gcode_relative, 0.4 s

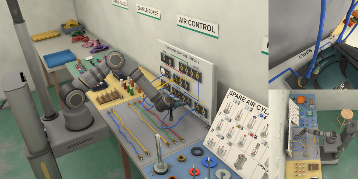R 619 -88 85, 95 -10 -31, 0 95 -31, 22, tips 13 22 104, 17 57 105, 3 56 105. Base. Camera -83 -1125 881, 33 81 -48, 89 -44 -12

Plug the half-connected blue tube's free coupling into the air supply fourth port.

G91 G1 X-1.4 Y-0.1 Z-0.9 A-1.6 B-6.8 C2.3 S22.2
